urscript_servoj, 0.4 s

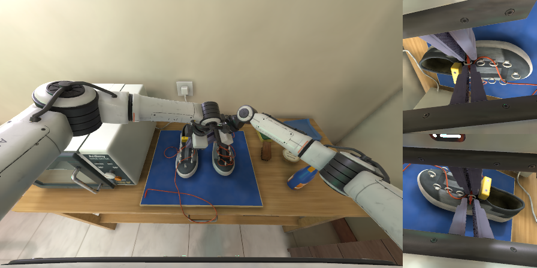R joints 54 22 -64 68 96 -60 -76, 539 19 92, 1 72 -70, 97 15 17, 13. L joints 86 4 -109 77 -110 84 -3, 530 55 104, 28 30 -91, -94 -11 -32, 4. Torso joints 362. Base. Head 0 49. Camera 148 0 609, 66 0 -75, 0 -100 0
servoj([0.9483, 0.3856, -1.1225, 1.1797, 1.6686, -1.0453, -1.3308]) # right
rq_move(229) # right
servoj([1.5060, 0.0675, -1.9002, 1.3423, -1.9181, 1.4647, -0.0480]) # left
rq_move(246) # left
set_torso([0.362])
set_base([0.000, 0.000, 0.0000])
set_head([0.0017, 0.8502])

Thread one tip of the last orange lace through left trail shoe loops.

servoj([0.9468, 0.3805, -1.1242, 1.1760, 1.6654, -1.0418, -1.3297]) # right
rq_move(255) # right
rq_move(254) # left
set_base([0.000, 0.000, -0.0001])
set_head([0.0005, 0.8485])
